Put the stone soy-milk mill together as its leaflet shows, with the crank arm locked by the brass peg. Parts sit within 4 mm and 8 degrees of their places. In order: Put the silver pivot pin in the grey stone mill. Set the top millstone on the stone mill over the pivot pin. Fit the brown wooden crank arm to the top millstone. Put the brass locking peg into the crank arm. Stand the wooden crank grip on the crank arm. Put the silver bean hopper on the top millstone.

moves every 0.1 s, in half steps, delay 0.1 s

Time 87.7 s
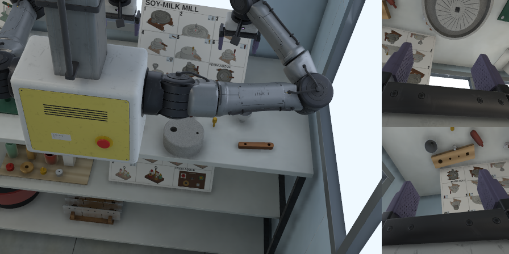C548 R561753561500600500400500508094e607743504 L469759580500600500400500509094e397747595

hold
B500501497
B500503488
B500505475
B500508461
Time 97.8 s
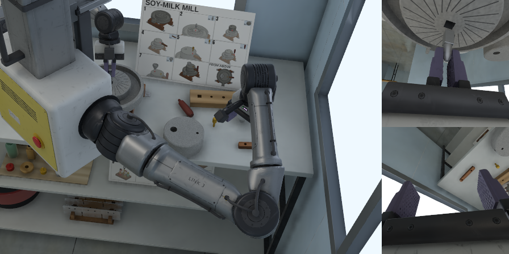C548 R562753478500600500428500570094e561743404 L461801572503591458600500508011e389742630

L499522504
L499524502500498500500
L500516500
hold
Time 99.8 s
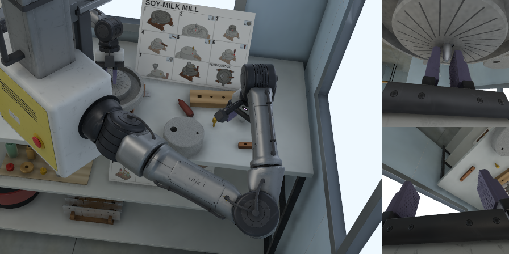C548 R562753478500600500428500570094e561743404 L461809573504591458600500509026e389747629

hold
R497504501500498500496 L500498500500500500540
R487520513500492500500 L502486501500500500540
R474540527500482500500 L506472500502500501540
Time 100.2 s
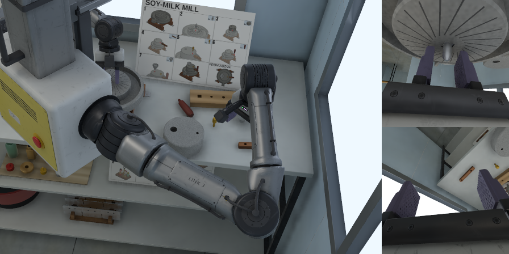C548 R561753478500600500428500569094e561743404 L461809573504591458600500509039e389747629

R460562546500472500500e516520528 L522464497504500499540
R452578556500466500500e520530540 L542462493508500501538
R449588559500466500500e522542554 L567474488512502502500
R450594557500466500500 L587490484516502501500
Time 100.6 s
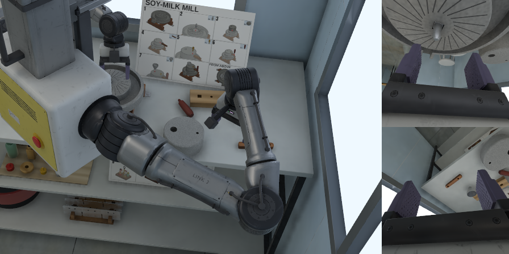C548 R553767487500600499415501553090e564747410 L467802572504592462600500509075e394743630

R450596555502466501500 L605508482521502501500
R451598553502466501500 L612520480523502501500
R451600553500466500500 L614532478523502501500
R454600552500468500500 L614542478521502501500
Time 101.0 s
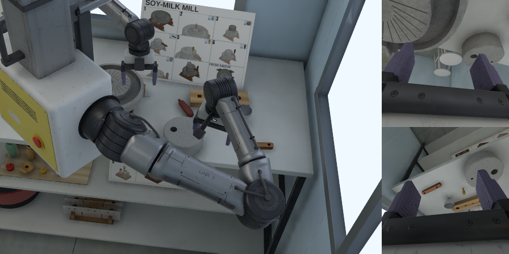C548 R543788499500600500405500531090e568760422 L488804568502597475600500507090e420742627

R454602550502468501500 L612548480521502501500e627502445
R457602549502470501500 L609554481521502501500e622504437
R460600546500472500500 L605556482521502501500
R463594543500474500500 L594558484519502500500
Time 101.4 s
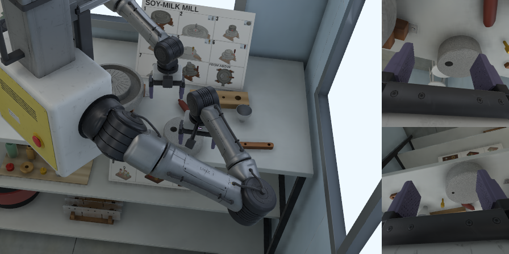C548 R533809509500600500400500509090e566775435 L512814563500599490600500506090e446743617

R470572532500480500500 L571546488515502499500
R480552523502486501500 L549534491511502499500
R490526511 L527518496
R497508503500498500500 L510508501503500499500
